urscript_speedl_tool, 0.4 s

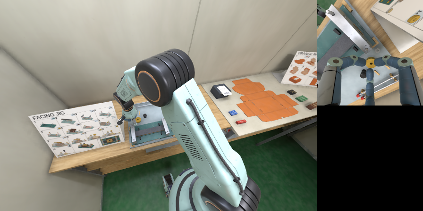R -177 639 362, 0 100 0, -55 0 84, 21, tips 0 -18 132, 16 9 132, -16 9 132. Base. Camera 734, 0 79 61, 100 0 0

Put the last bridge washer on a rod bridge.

speedl(in_tool([-0.007, 0.045, 0.059, 0.00, 0.00, -1.32]), a=5)
rq_move(217)
set_thumb([0.000, 0.000, 0.000])
set_index([0.000, 0.000, 0.000])
set_middle([0.000, 0.000, 0.000])
set_base([0.000, 0.000, 0.000])
